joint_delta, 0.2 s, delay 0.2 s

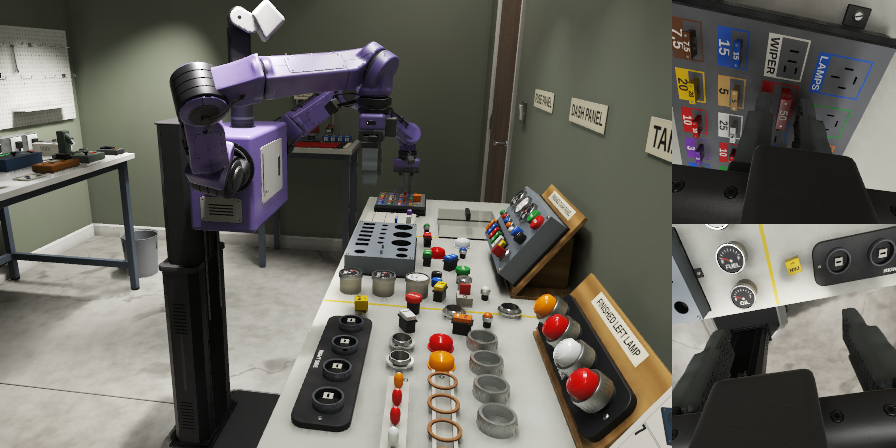R joints 168 51 32 103 -9 -117 70, 431 -310 304, 0 0 -100, 0 -100 0, 94. L joints 136 33 -29 71 17 -67 66, 469 616 58, 0 0 -100, 100 0 0, 22. Torso joints 710. Base. Camera 535 -1384 520, -16 94 -29, 99 17 1

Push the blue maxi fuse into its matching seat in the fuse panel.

L585407487643499539533500 B500500500
